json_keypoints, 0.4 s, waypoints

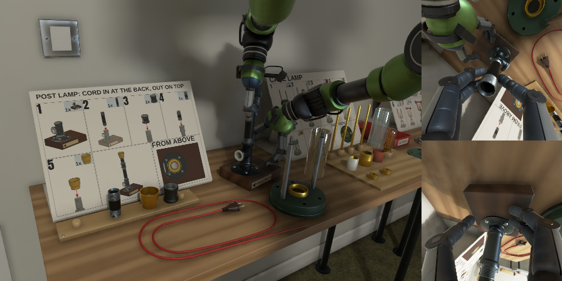R 605 -164 62, 13 42 -90, -93 -26 -25, 60, tips 0 -39 145, 12 38 146, -12 38 147. L 586 -98 201, 13 -13 -98, -70 69 -18, 17, tips 0 18 144, 12 -17 145, -12 -15 146. Base. Camera -103 413 451, 81 -46 -36, -48 -88 5
{"right": {"points": [590.4, -213.9, 170.1, 642.7, -153.6, 72.0, 568.1, -174.0, 52.2], "thumb": [0.0, -38.9, 145.5], "index": [11.5, 38.3, 146.4], "middle": [-11.5, 37.9, 146.9]}, "left": {"points": [570.3, -81.8, 319.0, 572.6, -85.1, 197.6, 598.5, -110.5, 204.5], "thumb": [0.0, 18.0, 144.0], "index": [11.5, -16.8, 145.5], "middle": [-11.5, -15.4, 145.6]}, "base": [0.0, 0.0, 0.000]}

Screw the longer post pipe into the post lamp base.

{"right": {"points": [585.9, -214.1, 161.5, 642.8, -151.9, 65.4, 560.4, -174.6, 42.6], "thumb": [0.0, -38.8, 145.6], "index": [11.5, 54.3, 147.5], "middle": [-11.5, 38.3, 147.1]}, "left": {"points": [594.8, -78.2, 319.3, 591.5, -87.5, 199.2, 584.3, -108.0, 203.1], "thumb": [0.0, 3.0, 138.0], "index": [11.5, -5.8, 141.6], "middle": [-11.5, -4.5, 141.7]}, "base": [0.1, -0.1, 0.000]}
